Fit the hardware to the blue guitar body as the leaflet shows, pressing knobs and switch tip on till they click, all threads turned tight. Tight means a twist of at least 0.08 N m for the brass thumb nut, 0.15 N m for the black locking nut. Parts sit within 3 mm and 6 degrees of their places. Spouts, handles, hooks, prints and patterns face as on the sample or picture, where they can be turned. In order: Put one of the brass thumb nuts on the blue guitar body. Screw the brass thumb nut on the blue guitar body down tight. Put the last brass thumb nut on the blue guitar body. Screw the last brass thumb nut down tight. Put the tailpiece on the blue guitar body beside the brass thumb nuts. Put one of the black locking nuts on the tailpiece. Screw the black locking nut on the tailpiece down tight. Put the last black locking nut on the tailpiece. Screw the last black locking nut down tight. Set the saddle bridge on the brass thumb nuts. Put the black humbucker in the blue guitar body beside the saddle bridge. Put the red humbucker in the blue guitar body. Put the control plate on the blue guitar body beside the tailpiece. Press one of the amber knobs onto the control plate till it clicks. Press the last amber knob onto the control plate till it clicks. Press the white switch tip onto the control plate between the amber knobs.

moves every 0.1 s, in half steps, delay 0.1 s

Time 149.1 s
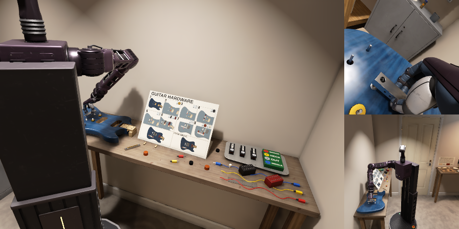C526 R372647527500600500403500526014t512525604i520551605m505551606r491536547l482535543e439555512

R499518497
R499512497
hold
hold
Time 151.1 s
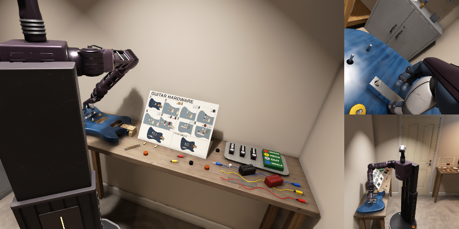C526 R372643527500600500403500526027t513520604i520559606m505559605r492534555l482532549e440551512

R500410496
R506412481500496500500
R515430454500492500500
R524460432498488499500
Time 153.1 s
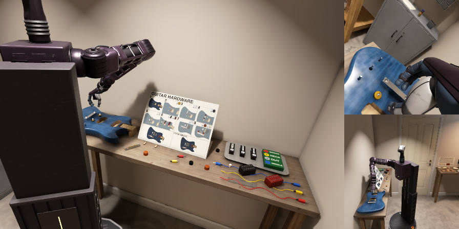C526 R390625515500600500404500527029t513519604i520560606m505560605r492534555l482532550e462539502

B503492441
B503492435
B503491429
B504491425
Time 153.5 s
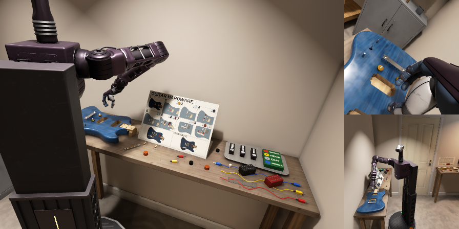C526 R411625515500600500410500544029t513519604i520560606m505560605r492534555l482532550e479539490

B504490422
B504489416
B504488414
B504489413
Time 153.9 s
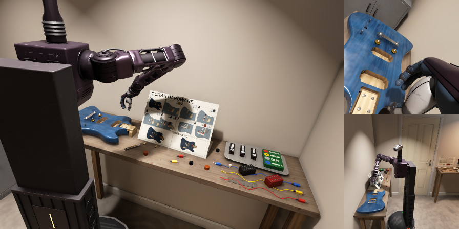C526 R442625508500600500424500565029t513519604i520560606m505560605r492534555l482532550e503539464

B504489412
B504489413
B504488412
B503489414
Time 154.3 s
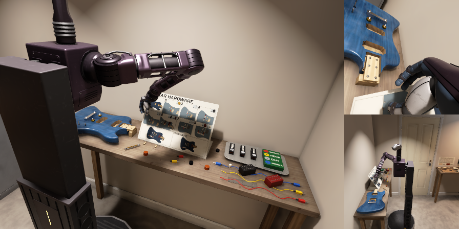C526 R467625496500600500441500580029t513519604i520560606m505560605r492534555l482532550e515539443

B503489415
B504489418
B504489421
B504490425
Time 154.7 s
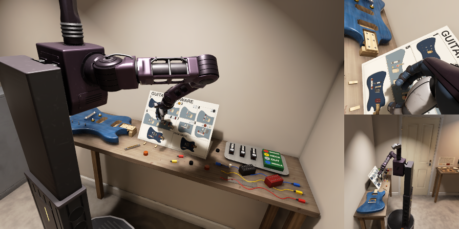C526 R489625477500600500461500592029t513519604i520560606m505560605r492534555l482532550e524539414

B503492431
B503492436
B502493443
B502493450
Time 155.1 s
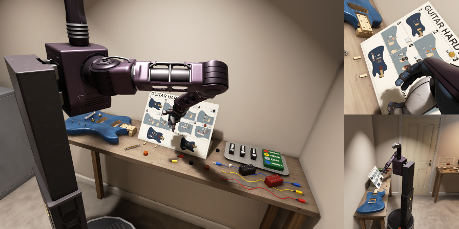C526 R505625456500600500482500598029t513519604i520560606m505560605r492534555l482532550e525539383

B502494456
B502495463
B502497471
B501498479
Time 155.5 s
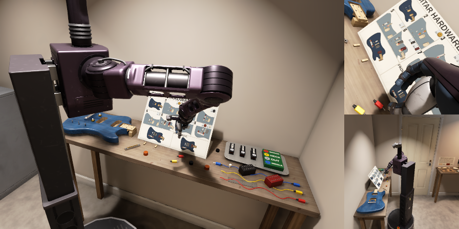C526 R511625444500600500492500600029t513519604i520560606m505560605r492534555l482532550e524539372

B501499487
hold
hold
hold
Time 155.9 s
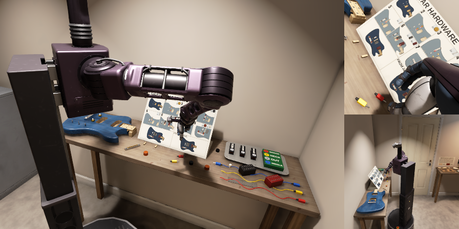C526 R512625441500600500495500600029t513519604i520560606m505560605r492534555l482532550e523539367

hold
hold
R531500504500502500500e502484512
R560502506500504500500e503470529
R572510509500504500500e504474541
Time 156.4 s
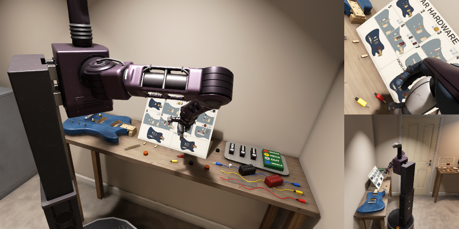C526 R514625441500600500496500600029t513519604i520560606m505560605r492534555l482532550e523539367

R561522509e504490536
R551528507501504498500e505526515
R535542504
R517558501e505572489
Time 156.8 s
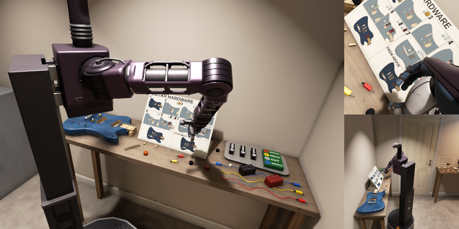C526 R528629443500600500499500600029t513519604i520560606m505560605r492534555l482532550e524540373

R503552499
R498528499
hold
hold
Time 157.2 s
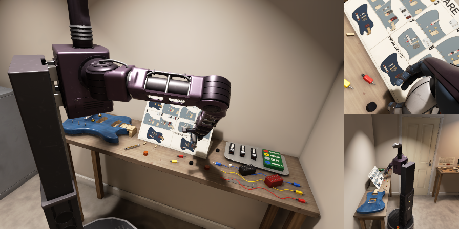C526 R530638442500600500499500600029t513519604i520560606m505560605r492534555l482532550e524547373

hold
R497520501e496524498
R498544499498500499500e496548494
R496564498e492568492
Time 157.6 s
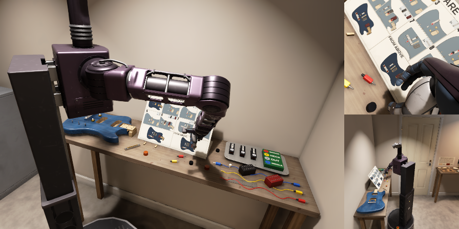C526 R529640443500600500499500600029t513519604i520560606m505560605r492534555l482532550e524551373

R498568499e490574498
R498564499e488566497
R498552499e489552500
R496532500
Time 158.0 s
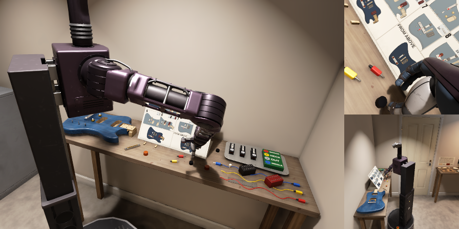C526 R529653442500600499499501600029t513519604i520560606m505560605r492534555l482532550e522564373

R497512501
hold
hold
hold
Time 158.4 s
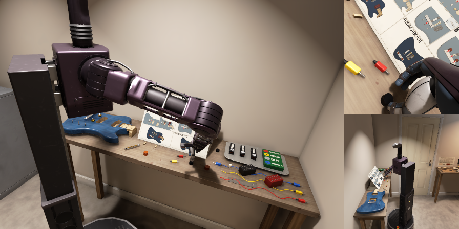C526 R529656442500600500499500600029t513519604i520560606m505560605r492534555l482532550e522565373

R497518501
R497536501
R497544501499500502500
R497534501
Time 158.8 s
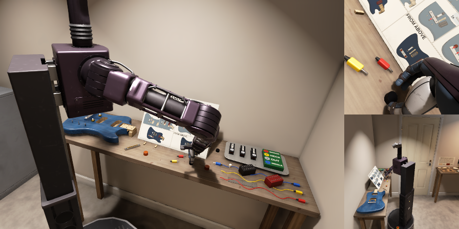C526 R529660442500600499499501600029t513519604i520560606m505560605r492534555l482532550e521568374

R497520501
hold
hold
Rt500505500i500494500m500495500
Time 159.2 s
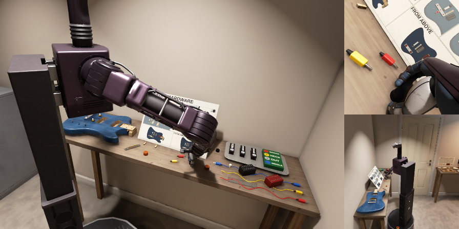C526 R529664442499600499499501600029t513519604i520560606m505560605r492534555l482532550e519574374

hold
Rt500505500i500494500
Rt500504500i500494500m500495500
Rt500503500i500494500m500495500
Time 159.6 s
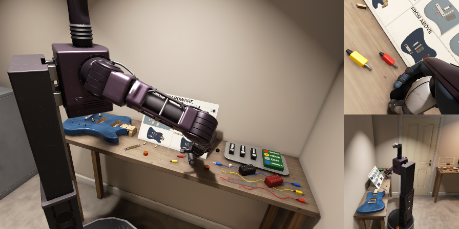C526 R529664442499600499499501600018t513524604i520553606m505555605r492534555l482532550e519574374

Rt500499500m500495500
Rt500503499i500498499m500500499
Rt501509498i499497499m500499499r500500499l501501499
Rt501512497i499497499m500499499r500500497l501500498
